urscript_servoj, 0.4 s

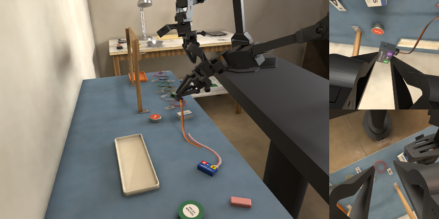R joints 41 21 75 12 83 41, 386 -136 184, -12 16 -98, 5 99 16, 37. L joints 65 44 69 -65 60 92, 459 3 112, 85 5 -53, 1 99 11, 24. Camera 564 725 418, -7 -89 -45, -99 10 -4
servoj([0.7089, 0.3725, 1.3143, 0.2079, 1.4445, 0.7217]) # right
rq_move(112) # right
servoj([1.1275, 0.7651, 1.2032, -1.1420, 1.0451, 1.6099]) # left
rq_move(162) # left

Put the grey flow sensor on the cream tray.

servoj([0.7023, 0.3570, 1.3401, 0.2087, 1.4394, 0.7126]) # right
servoj([0.9190, 0.7785, 1.0832, -0.8636, 0.9633, 1.3438]) # left
rq_move(200) # left
